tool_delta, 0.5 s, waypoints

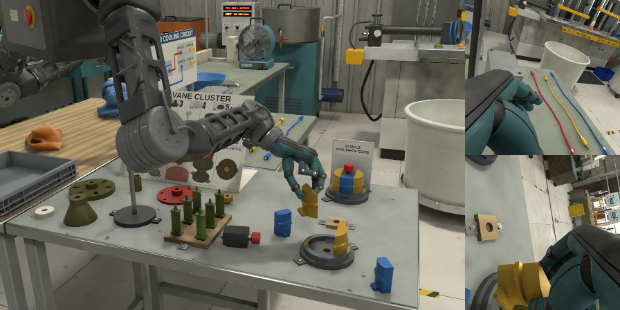R 171 453 991, 18 79 -59, 98 -6 21, 17, tips 15 30 124, 24 62 125, 7 62 125, -10 42 56. L -290 293 1632, 73 61 -32, -41 1 -91, 96, tips 15 12 123, 21 -106 124, 4 -106 125, -13 -107 122. Camera 580, 0 34 94, 100 1 0

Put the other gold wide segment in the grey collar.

R479501544523499539485t503525490i498488496m499487495r500501500 L500500500500500500500
